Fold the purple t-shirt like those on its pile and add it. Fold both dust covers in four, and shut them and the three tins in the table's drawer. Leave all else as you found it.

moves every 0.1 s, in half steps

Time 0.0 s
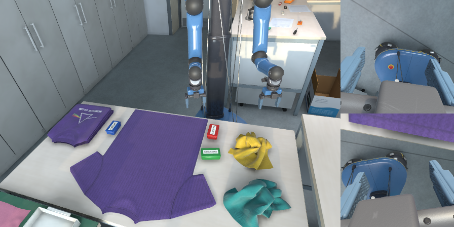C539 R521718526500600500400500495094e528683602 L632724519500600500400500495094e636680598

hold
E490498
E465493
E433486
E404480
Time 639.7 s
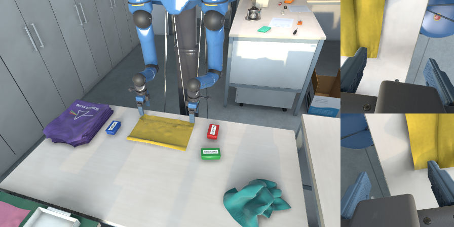C539 R438728537500600500467500406088e452691613 L517728511500600499533502594089e559691577

R466494495500498500492 L501494497496500501500
R470496493 L499494496494500502500
R473496490499500503496 L499492496494500502496
R474498481 L501492496496500501500
R478502474500500500497 L501494496496500501500
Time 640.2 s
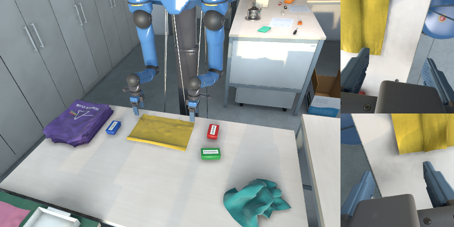C539 R430727534500600500467500405076e452692608 L517726510498600494533506594082e560691578

R481502464 L501494496496500501500
R484502459500500500497 L500494494496500501497
R489504462 L500492494494500502500
R495504466 L500492494
R503504473 L501492496496500501500
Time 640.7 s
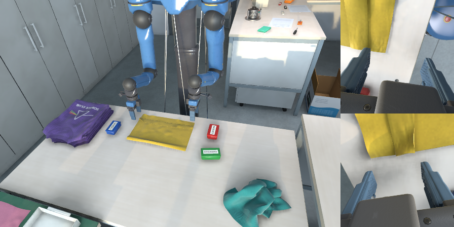C539 R426728524500600500467500405070e449692597 L517725508497599490533510594079e560691578

R511506477498500501496 L501492496494500502497
R515508482 L501494496
R518508485500500500500 L500492494496500501500
R518506490 L499492492494500502500
R517506494 L500492494494500502496
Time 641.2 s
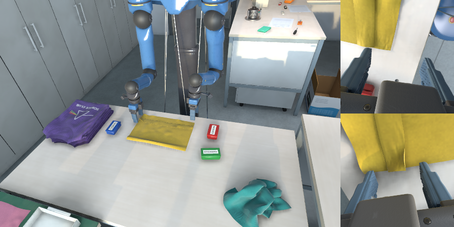C539 R430730519500600500468500405066e448692595 L517723507495599486533515593076e561691579

R514504504 L500492494496500501500
R511502513 L500492494496500501500
R508500518 L500492494496500501500
R507500521 L502492493496500501497
R506498517 L501492491494500502500
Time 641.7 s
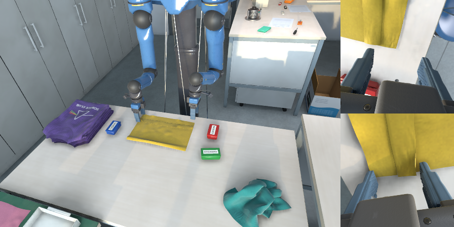C539 R433731523500600499467499405066e449692599 L518720505494598482532519593069e561691579

R506498513 L499492492
R506496511500500500497 L500492494496500501500
R504496511 L500492494496500501496
R504496511 L501492491
R506496511 L501492491496500501500
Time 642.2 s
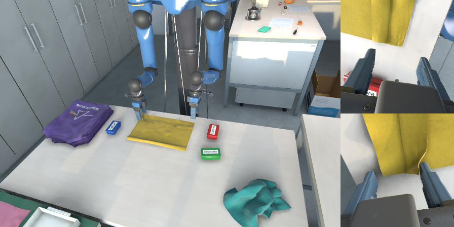C539 R435730526500600499467499405066e450692602 L518718503492597479532523592065e560691579

R506498511 L499492492
R506498511 L501492491496500501496
R507498508 L500490489
R508500506 L500490489498500501500
R511502507 L500492489496500501500
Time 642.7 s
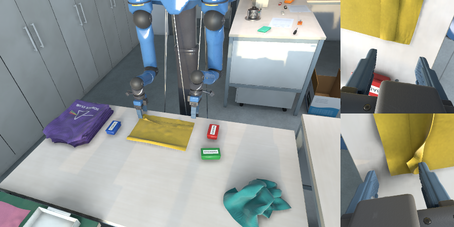C539 R436730528500600499467499405063e450692605 L518716500491597476532526591061e559691578

R513502506500500500503 L500492489496500501497
R514502504 L500492489496500501500
R514502504 L500490487
R515500501 L500490487496500501500
R516500499 L502492487496500501496
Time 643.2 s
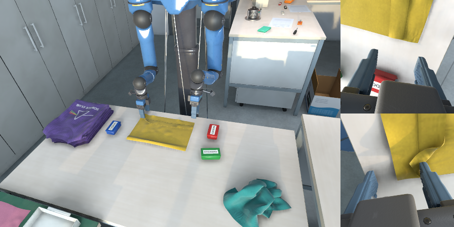C539 R440730530500600499467499405066e450692606 L518713496490596472532529590058e558691576

R518500496 L502492487
R520500495 L500490487496500501500
R520498495 L500492487
R521498493 L502492487496500501496
R522500490 L501490485
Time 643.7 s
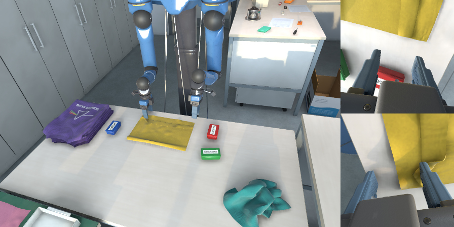C539 R445730528499600499467499405066e450692605 L518712493489595470531532589050e557692574

R522500490 L500490487496500501500
R513500494 L500494494
hold
L500500500
hold
R500498500500500500495 L500500500500500500497
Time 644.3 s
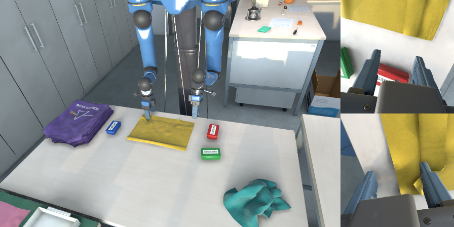C539 R449730527500600499467499405066e450692604 L518710491488594468531534589050e556692573

R501496496 L497504497504500499500
R499492490502500499489 L492510494506500498492
R497488486 L489514493508500497500
R499488484500500500486 L489516491509500497490
R498490482 L489518491511498496500
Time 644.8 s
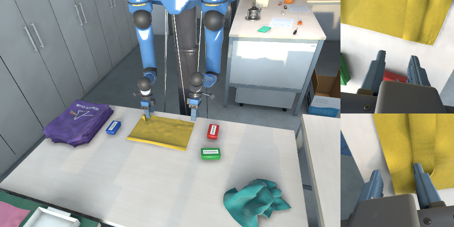C539 R448728523500600500467500405048e450692600 L516714489491596475532527591036e554692569

R497492480500502500491 L487520492511498496494
R497494478 L487520492511500496500
R495496474500500500491 L485520494513500495494
R496496472 L483522495513500495500
R496498472500500500490 L483522495513500495495
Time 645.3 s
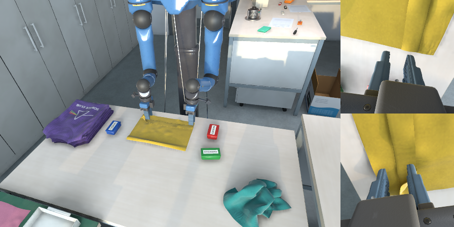C539 R447726517500600500467500406030e449692593 L512719487495599485532516593024e550692561

R495498472 L484520497513500495500
R495498474500500500495 L485518499511500496496
R495500479 L485518501511500496500
R495500480 L487518500511500496500
R495506485 L492520501509500497500
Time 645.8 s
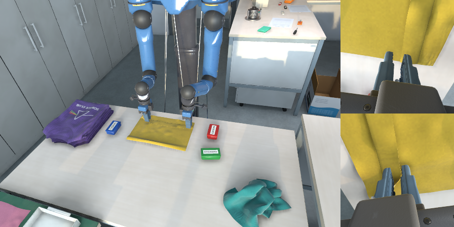C539 R446727510500600501467500406015e449691586 L508725487500600498532502595015e546692554

R495512487 L496520501508500497500
R497514491502500499500 L500520500
R498512494502500499497 L500518500502500499497
R499508496 L501512502502500499497
hold
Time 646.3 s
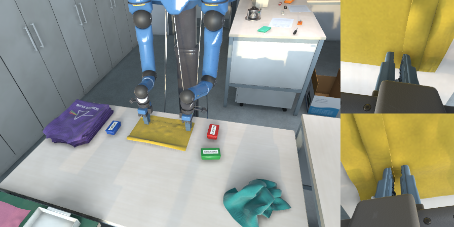C539 R445730508500600502467502406012e449691584 L507730487501600501532499595012e545692553

hold
hold
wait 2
R503502503 L501502502
R504504505 L501504504
R504506505 L501506504
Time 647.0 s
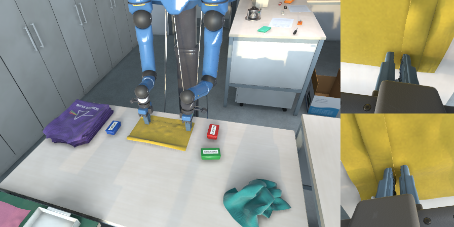C539 R446730508500600501467501406012e449691585 L508731488501600501532498595012e546692554

R503506503 L501506502
R501508502 L501506502
R500508500 L500506500
R500506500 L500506500
R500506500 L500506500
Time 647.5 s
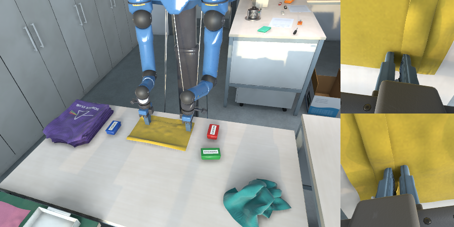C539 R446732509500600501467501406012e449691585 L508732488501600501532499595012e546692554

R500508500
hold
hold
R500506500
R500506500500500500507 L500506500501500502507
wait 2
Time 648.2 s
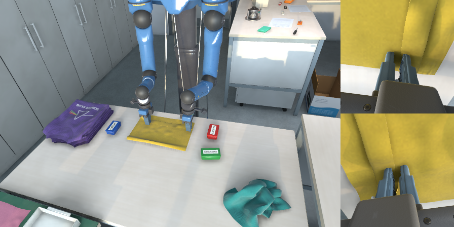C539 R446732509500600501467501406012e449691585 L508732488500600501532499595012e546692555

hold
hold
hold
R501508504500500500506 L501506502500500500507
R502508506 L502506506
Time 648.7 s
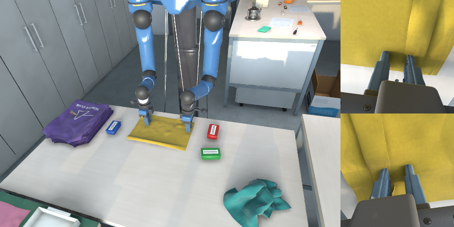C539 R446732509500600501467501406024e449691586 L508732488500600501532499595025e546692555

R503506508502500499507 L503506508500500500506
R503506509 L503506509
R501508510500500500507 L503506509502500499507
R501508510 L503506509
R503508509500500500507 L503506509500500500507
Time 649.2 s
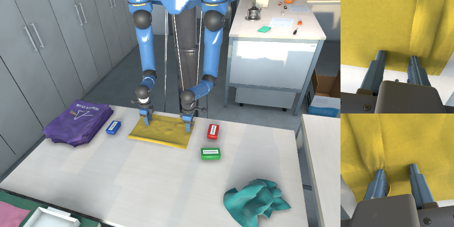C539 R446732510500600501467501406042e449692587 L508732489500600501532499595042e547692556

R503508509 L503506509
R503508509502500499507 L503506509502500499507
R503508509 L503508509
R501508510500500500506 L503508508500500500506
R502508512 L503506509
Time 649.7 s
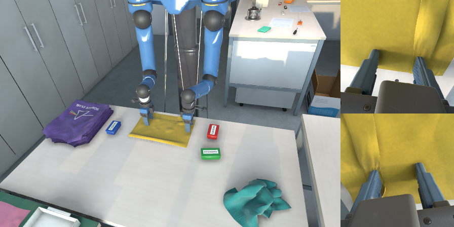C539 R447732512500600501467501406054e449692589 L509732491500600501532499595054e548692558

R503508509500500500507 L503508509502500499508
R503508509 L503508509
R503508509502500499507 L505506509500500500507
R503508509 L505506509
R503508509500500500507 L503508508500500500507
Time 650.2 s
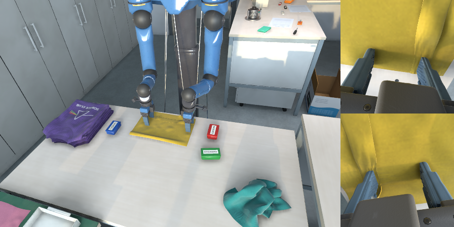C539 R448732514501600501467501406072e449692590 L509732493500600500533499595073e549692559

R503508509 L503508508
R501508510501500502507 L503506509502500499507
R501508510 L503506509
R503508509502500499508 L503508509501500502506
R503508509 L503506509
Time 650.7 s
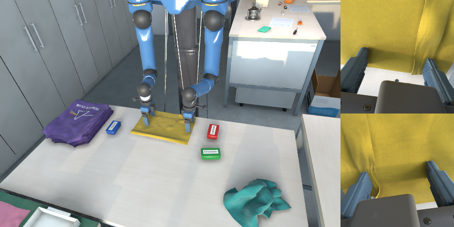C539 R448732516500600501467501406086e449692592 L510732495500600500533500595085e549692561

R503508509 L505506507502500499500
R503508509 L505506507
R501508510 L503506508
hold
hold
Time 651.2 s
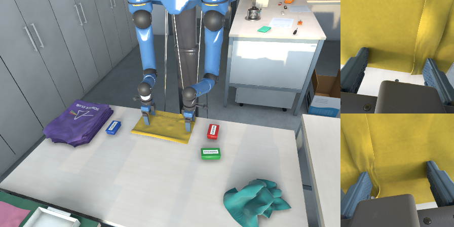C539 R449732517500600501467501406086e449692594 L510732496500600501533499594085e550692562

hold
R500500500500498500490 L499498498500500500490
R497490497500498500490 L496490495500500500490
R493484492500500500490 L494486489500500500490
R492484488 L491486486
R488488483498500501479 L490490482500500500482
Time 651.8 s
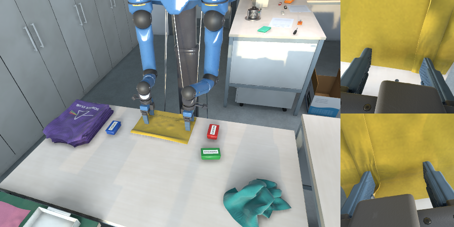C539 R447729515500600501467501406076e449692592 L509729494500600501533499594075e549692560

R483490476498500501468 L488494477500500500471
R479494471 L486498473
R476496468500500500465 L483500470500500500464
R477496470 L483500470
R478498474501500502488 L485498469498500501485
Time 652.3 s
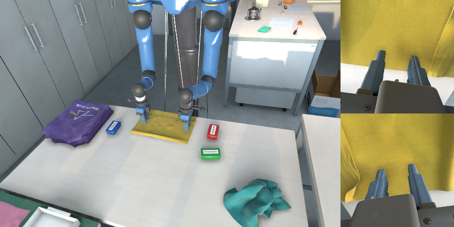C539 R442727508500600500467500406033e448691584 L505728487500600501533499594036e544691552

R483504481 L489500474
R487508486500500500500 L493504481500500500497
R489514493 L495510487
R492516494 L496512489
R495512498 L498508494
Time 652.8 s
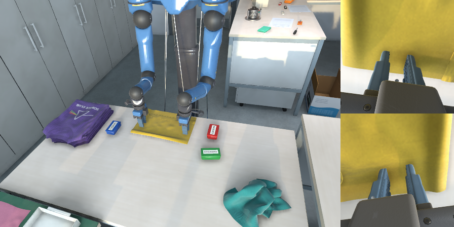C539 R438730504500600501467501406027e447690581 L503730481500600501533499594025e542691548

R499504498500500500497
hold
hold
hold
hold
L500502500
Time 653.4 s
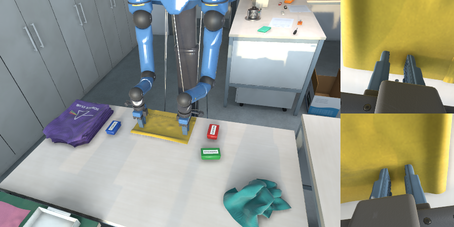C539 R438731504500600501467501406024e447690581 L503731481500600500533500594025e542691548

R501504502 L500504500
R501506502 L500504500
R500506500 L500504500
R500504500 L500506500
R500506500 L500506500
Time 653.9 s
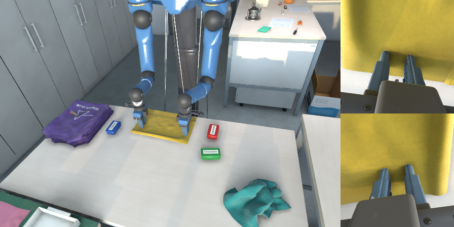C539 R438732504500600501467501406024e447690581 L503732481500600500533500594025e542691548

L500506500
hold
R501506504 L501506504
R503506509 L504506511
R507506519 L507504519
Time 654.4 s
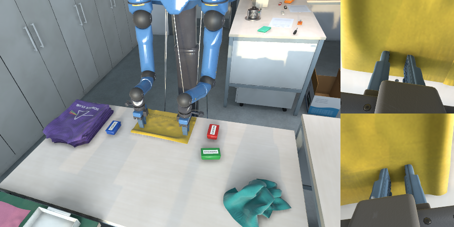C539 R438732505500600500467500406024e447691582 L503732482500600500533500594025e542691549

R507506525 L509504525
R508506529 L509504526
R511506530 L511506530
R511506532 L511504532
R512506534 L512504534
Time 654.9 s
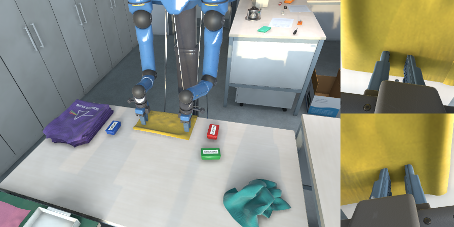C539 R441732512500600500467500406024e448692588 L506732490500600500533500594025e546692555

R512506536 L512506534
R513508538 L512506536
R513506538 L512506536
R511506538 L512504536
R511506537 L512506536
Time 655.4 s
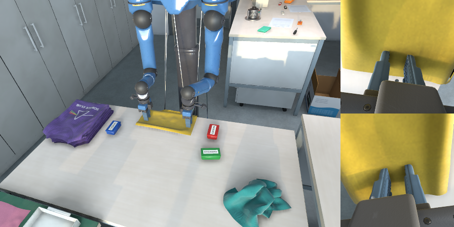C539 R444732521500600500467500406024e449692598 L509732499500600500533500594025e551692563

R512506536 L512506536
R512506536 L512504536
R512506534 L511504532
R511506530 L511506530
R508506529 L510506528
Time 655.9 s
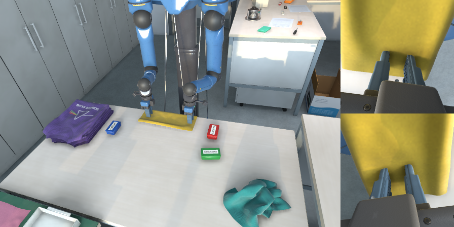C539 R447732529500600500467500406024e450692606 L512732507500600500533500594025e556692570

R507506525 L509504525
R507506521 L507504521
R505506515 L505506515
R503506509
hold
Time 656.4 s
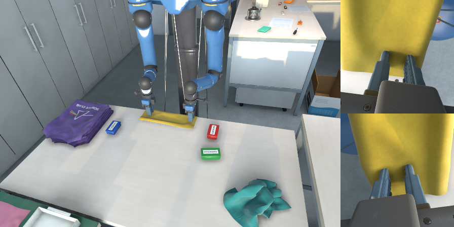C539 R448732533500600500467500406024e450692610 L513732510500600500533500594025e558692574

hold
hold
hold
hold
hold
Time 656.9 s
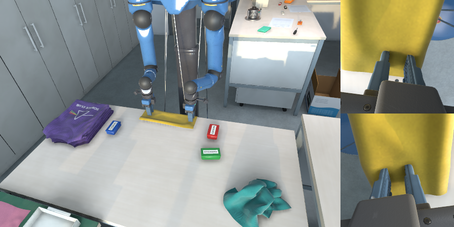C539 R448732533500600500467500406024e450692610 L513732510500600500533500594025e558692574

hold
hold
hold
hold
hold
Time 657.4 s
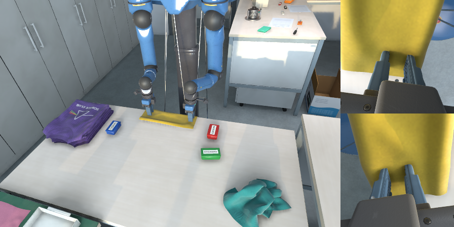C539 R448732533500600500467500406024e450692610 L513732510500600500533500594025e558692574

hold
hold
hold
hold
hold
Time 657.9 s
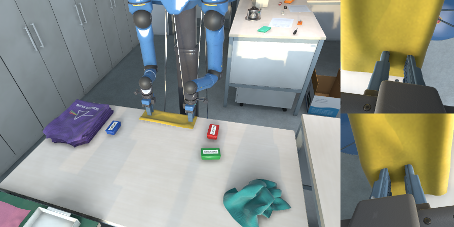C539 R448732533500600500467500406024e450692610 L513732510500600500533500594025e558692574

hold
hold
hold
hold
hold
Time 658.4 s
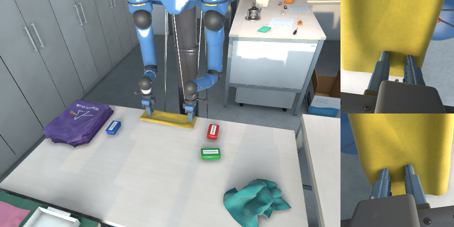C539 R448732533500600500467500406024e450692610 L513732510500600500533500594025e558692574

hold
hold
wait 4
L501504502
hold
R499506498 L499504496
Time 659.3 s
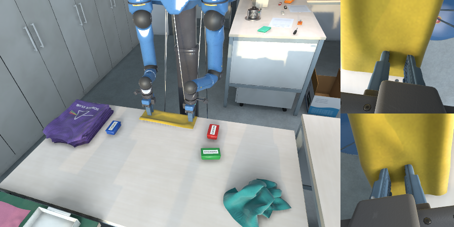C539 R448732533500600500467500406024e450692610 L513732510500600500533500594025e558692574

R497506491 L497504491
R494506483 L494504483
R492506477 L491504475
R489506474 L490504472
R488506472 L490504472
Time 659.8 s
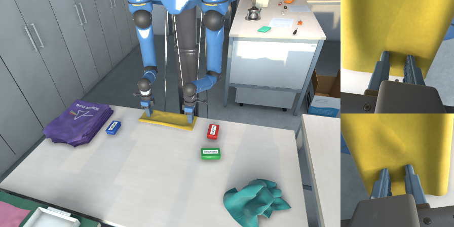C539 R447732529500600501467501406024e450692606 L511732506500600500533500594025e555692570

R490506472 L490504472
R490506472 L490506472
R490506472 L491506474
R490506476 L491504474
R490506478 L492504477
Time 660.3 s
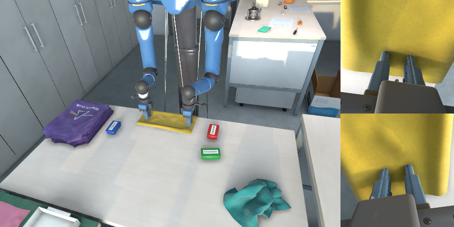C539 R444732522500600501467501406024e449692599 L509732499500600500533500594025e551692564

R493506481 L493506481
R496506489 L496506489
L498506494
hold
hold
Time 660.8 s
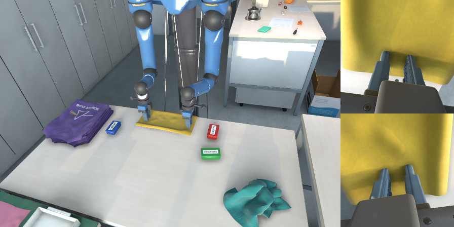C539 R443732519500600500467500406024e449692596 L508732497500600500533500594025e550692562

hold
hold
hold
hold
hold
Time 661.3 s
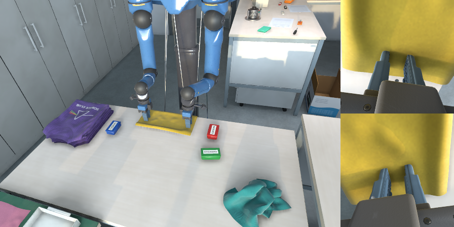C539 R443732519500600500467500406024e449692596 L508732497500600500533500594025e550692562

hold
hold
hold
hold
hold
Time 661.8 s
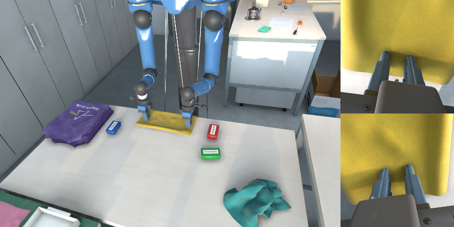C539 R443732519500600500467500406024e449692596 L508732497500600500533500594025e550692562

hold
hold
hold
hold
hold
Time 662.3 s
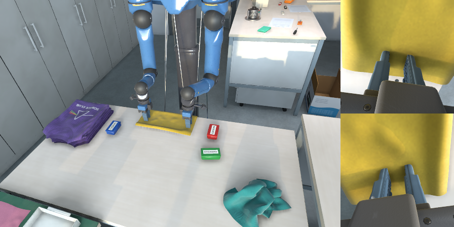C539 R443732519500600500467500406024e449692596 L508732497500600500533500594025e550692562

hold
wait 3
R497506497 L499504496
R494506489 L496504489
R493506481 L493506481
R492506477 L492506477
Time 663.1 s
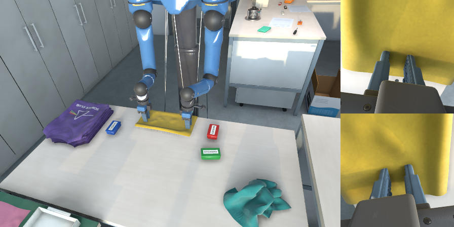C539 R443732518500600501467501406024e449692594 L508732495500600500533500594025e549692560

R491506474 L491506474
R489506470 L489506470
R487506469 L489506468
R486506467 L488506464
R488506464 L488506464
